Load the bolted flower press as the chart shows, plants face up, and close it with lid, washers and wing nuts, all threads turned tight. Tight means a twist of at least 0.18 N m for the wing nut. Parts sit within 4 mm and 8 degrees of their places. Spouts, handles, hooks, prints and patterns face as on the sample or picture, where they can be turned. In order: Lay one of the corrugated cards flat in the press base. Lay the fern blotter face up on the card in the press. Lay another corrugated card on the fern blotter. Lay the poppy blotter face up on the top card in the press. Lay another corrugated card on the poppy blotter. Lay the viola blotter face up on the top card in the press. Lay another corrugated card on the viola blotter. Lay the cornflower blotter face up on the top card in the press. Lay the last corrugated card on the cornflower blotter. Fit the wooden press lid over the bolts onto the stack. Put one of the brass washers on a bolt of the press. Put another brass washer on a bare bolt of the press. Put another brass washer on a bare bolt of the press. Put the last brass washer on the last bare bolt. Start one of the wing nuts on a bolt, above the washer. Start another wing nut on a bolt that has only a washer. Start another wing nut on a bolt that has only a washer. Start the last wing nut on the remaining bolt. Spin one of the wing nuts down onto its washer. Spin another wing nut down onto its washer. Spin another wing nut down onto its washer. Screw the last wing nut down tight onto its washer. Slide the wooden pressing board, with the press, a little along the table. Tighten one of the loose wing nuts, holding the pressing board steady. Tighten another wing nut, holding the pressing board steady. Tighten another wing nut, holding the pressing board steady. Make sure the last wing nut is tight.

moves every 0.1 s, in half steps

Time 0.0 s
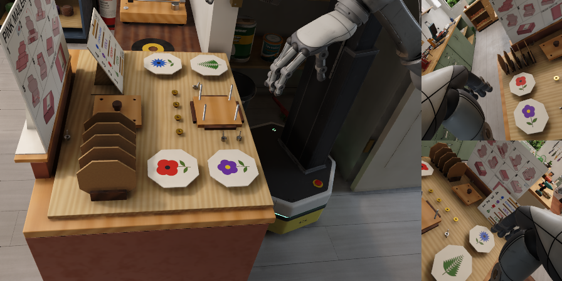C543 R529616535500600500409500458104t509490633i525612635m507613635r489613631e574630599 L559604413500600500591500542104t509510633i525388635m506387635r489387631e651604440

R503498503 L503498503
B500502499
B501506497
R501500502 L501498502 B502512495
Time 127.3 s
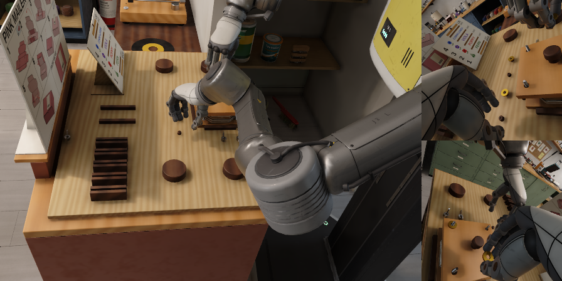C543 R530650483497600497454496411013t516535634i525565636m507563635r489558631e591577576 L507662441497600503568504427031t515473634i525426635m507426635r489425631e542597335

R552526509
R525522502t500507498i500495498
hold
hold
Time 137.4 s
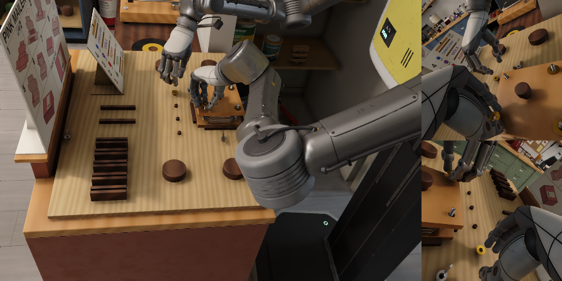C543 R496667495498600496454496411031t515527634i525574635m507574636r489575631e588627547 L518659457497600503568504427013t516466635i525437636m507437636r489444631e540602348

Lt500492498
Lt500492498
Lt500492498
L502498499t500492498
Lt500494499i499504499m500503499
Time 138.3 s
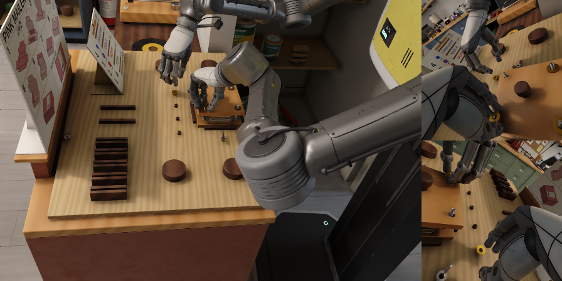C543 R496667495498600496454496411031t515527634i525574635m507574636r489575631e588627547 L518659457497600503568504427016t516467634i526435636m507435636r489443631e540602348

Lt500501500i500499500m500499500r500498500
Lt500503500i500497500m500497500r500496500
Lt499505500i500492500m500493500r500492500
Lm500493500r500488500
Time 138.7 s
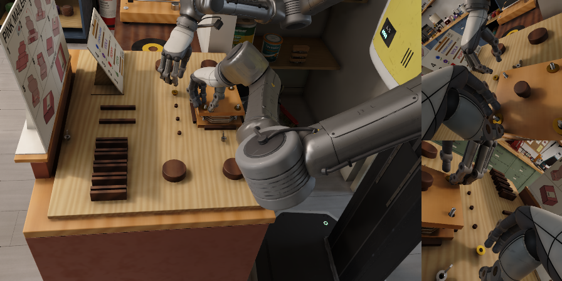C543 R496667495498600496454496411031t515527634i525574635m507574636r489575631e588627547 L518659457497600503568504427025t515471634i526430636m507430636r489436631e540602348

Lt500502500r500488500
hold
Li499500499m500499499
Lt500499500
hold
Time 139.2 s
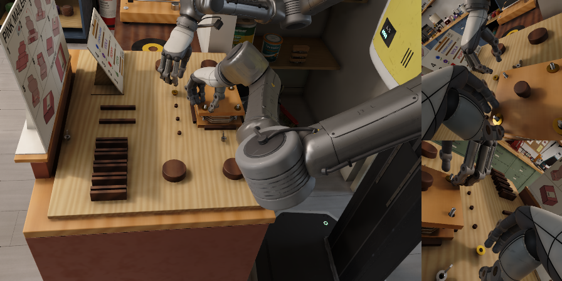C543 R496667495498600496454496411031t515527634i525574635m507574636r489575631e588627547 L518659457497600503568504427028t515472634i525428635m507427635r489427631e540602348

R501496494 L503494497
R498492478 L503474497e490478500
R495492463 L501452489500496500500e485466494
R497506466500498500500 L500450453499482498500e496476467
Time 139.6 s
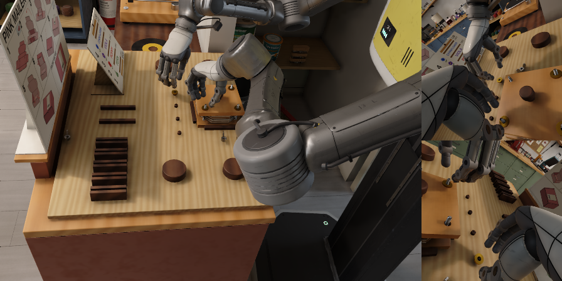C543 R495666490498600496454496411031t515527634i525574635m507574636r489575631e586627545 L518653455497600503570504429028t515471634i525427635m507427635r489426631e539599347

R499518480 L499458418499468498500e510488443
R501514489 L500468396499460496500e519494429
L500476391499456496500e524496428
L500480393497458497500
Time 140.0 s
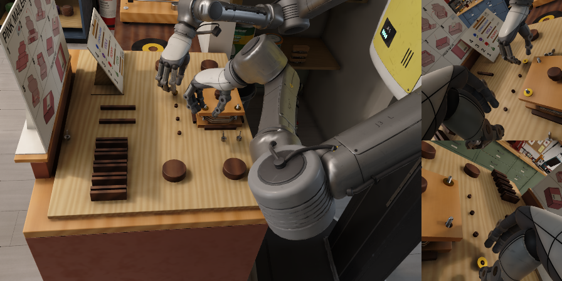C543 R495669488498600496455496411031t515527634i525574635m507574636r489575631e586629543 L518647433499600502588502453028t515471634i525427635m507427635r489426631e543597333

L499482405496462498500
L498486426496470498500
L500492450497480497500
L502496475499490498500
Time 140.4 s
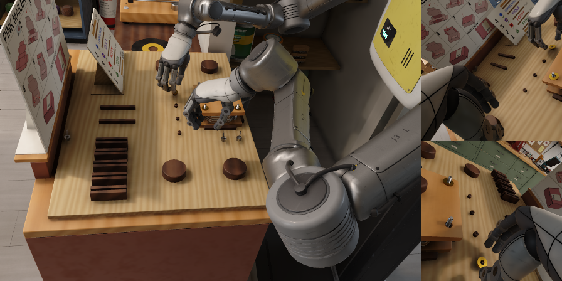C543 R495669488498600496455496411031t515527634i525574635m507574636r489575631e586629543 L518644420500600501595500469028t515471634i525427635m507427635r489426631e548597323

L501498492
L502498499
hold
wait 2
Lt500501500i500498501m500501500
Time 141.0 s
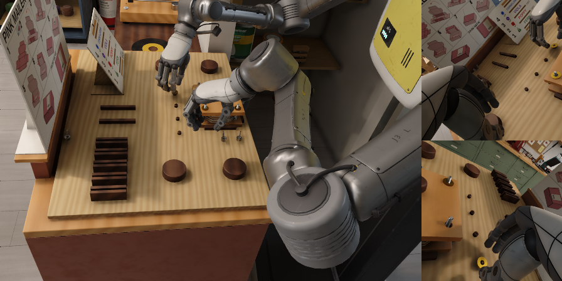C543 R495669488498600496455496411031t515527634i525574635m507574636r489575631e586629543 L518644419500600500596500471028t515471634i525427635m507427635r489426631e548597322

Lt498509502i499488503m499508496r500506497
Lt496523502i496476503m499523476r499522483
Lt495530500i494468499m500524458r500528464
Lt495529497i494474496m502514456r501521449
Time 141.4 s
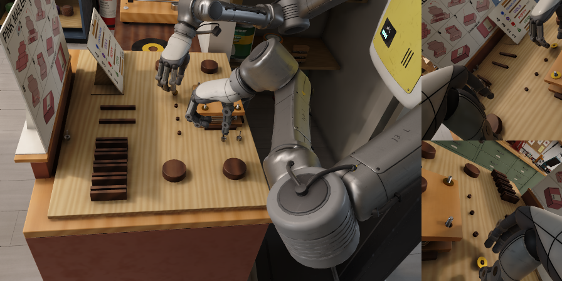C543 R495669488498600496455496411031t515527634i525574635m507574636r489575631e586629543 L518644419500600500596500471057t511498636i520397637m507452600r488454602e548597322

Li495486496r501507460
Lm500500488
hold
Li500499500m500500498
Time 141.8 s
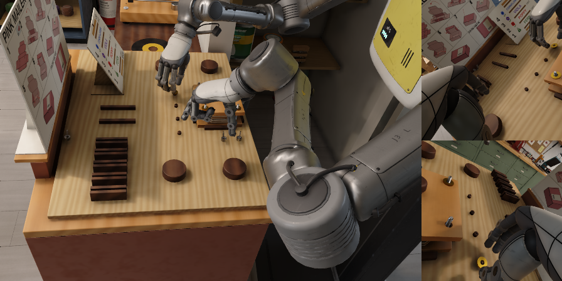C543 R495669488498600496455496411031t515527634i525574635m507574636r489575631e586629543 L518644419500600500596500471073t509510633i516388634m507453581r489456572e548597322

Lm500500499
hold
R502500499 L506500501t501495501i500502501
R502512499 L520510512500498503500t501491501i500505501
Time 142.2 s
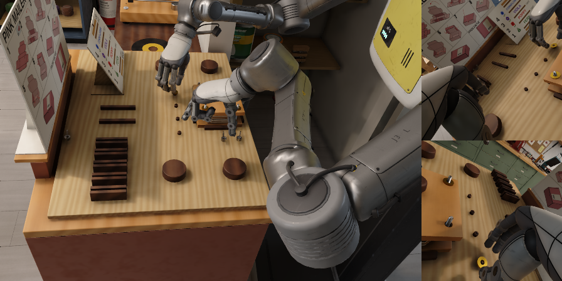C543 R495669488498600496455496411031t515527634i525574635m507574636r489575631e586629543 L518644420500600500596500471070t509507633i516389635m507453580r489456572e548597322

R503524500 L536522525t502489501i500508501e500528528
R503526500 L556534539501496504500t502489500i500509500e504546546
R503520500 L571544551502494506500t502490500i500509500e510564559
R503510500 L577548555502494506500t502490500i500510500e516570570
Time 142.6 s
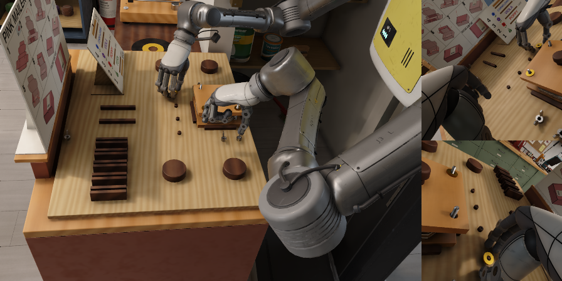C543 R495674489498600496455496411031t515527634i525574635m507574636r489575631e587630541 L530653429496600501597504474050t511493634i516402636m507453580r489456572e549607332

L574548555502494506500t502490500i500510500e521568569
L564552549501496504500t502489500i500511500e524560563
L552552537501496504500t502490500i500510500e524548548
L531544521t502491500i500511500
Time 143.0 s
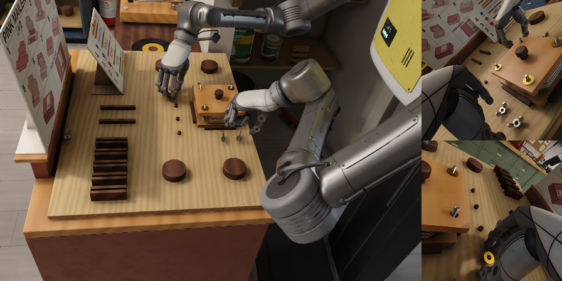C543 R495674489498600496455496411030t515528634i525574635m507574636r489575631e587630541 L543664440492600502597508478030t514480634i516415636m507453580r489456572e554620345

L511532507t501493500i500511500
L502516499t501494500i500511500
Lt501493500i500511500
L502500499t501492501i499506500
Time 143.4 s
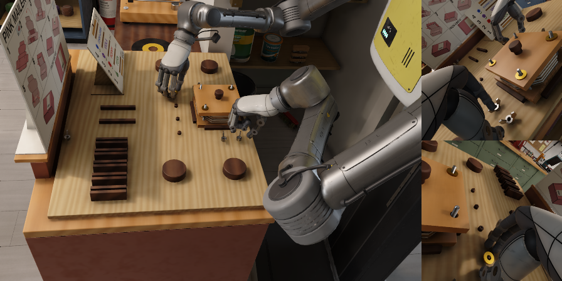C543 R495674489498600496455496411031t515527634i525574635m507574636r489575631e587630541 L543667440492600502597508478015t515472634i517429636m507453580r489456572e556623346

Lt501492500i500506499
Lt500498499i501506499m500500499r500500499
Rt500501500m500499500 Lt500500499i500501500m500500499
Rt501504500i500497500m500496500r500496500 Lt500501500m500500501
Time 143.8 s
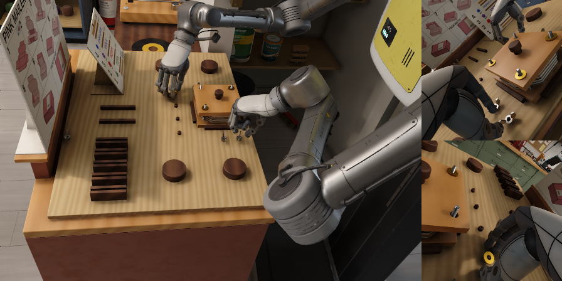C543 R495674489498600496455496411030t515527634i525574635m507574636r489575631e587630541 L543667440492600502597508478009t516468634i517433635m507453580r489456571e556623346

Rt501505500i500496500m500494500r500495500 Lt500495499i500503499m500500499r500500499
Rt501505500i500496500m500494500r500495500 Lt501493499i501506498m500500496r500500497
Rt501505500i500496500m500494500r500495500 Lm500500496
Rt501505500i500496500m500494500r500495500 Lt500496499m500500497r500500497
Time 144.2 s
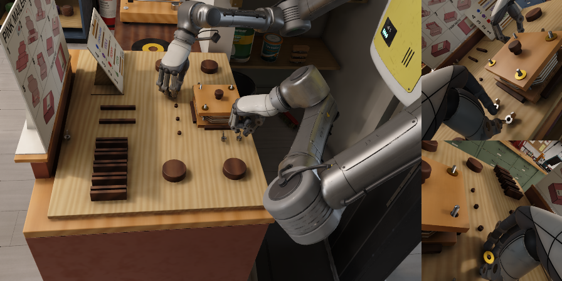C543 R495674489498600497455496411020t515531635i525568635m507566636r489568631e587630541 L543667440492600502597508478000t517462633i518438634m507453576r489456568e556623346

Rt501505500i500496501m500494500r500495500 Lt499504502i499495502m500500504r500500503
Rt501506499i500496500m500494499r500495500 Lt499502501i499497501m500500504
Rt501506500i500494500m500497500r500495500 Lt500497499i500503499m500499500r501500500
Rt500502499i499493499m500499499r500495500 Lt500501500i500498500m500500501r500500501
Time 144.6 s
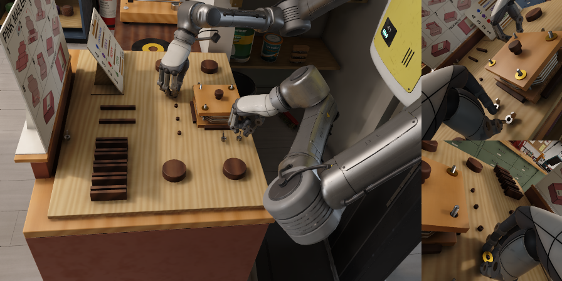C543 R495674489498600496455496411014t516533635i526564636m507562636r489561631e587630541 L543667440492600502597508478000t517462633i517438634m507453578r489456570e556623346

Rt501506499i499497499m500498499r500494500 Lr500500501
Rt501509497i499497498m500496498 Lt499504501
Rm500497499
Rt501510498i499496499m500496499
